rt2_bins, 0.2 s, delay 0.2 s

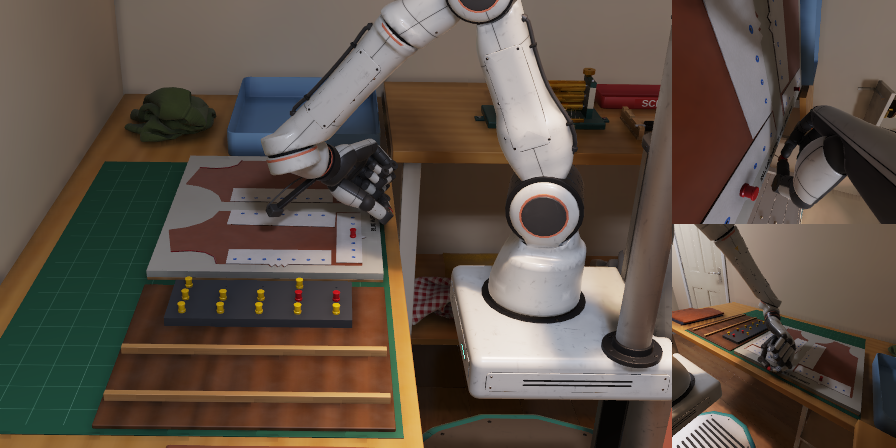R 285 -231 30, -77 0 -64, 0 -100 0, 0, tips 25 53 155, 26 80 157, 9 63 92, -14 60 81, -31 59 74. Base. Camera 393 1292 785, 0 -89 -46, -100 0 1

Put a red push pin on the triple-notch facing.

0 132 128 128 128 128 128 255 128 128 128 128 128 128 128 128 128 128 128 128 128 128 128 128 128 128
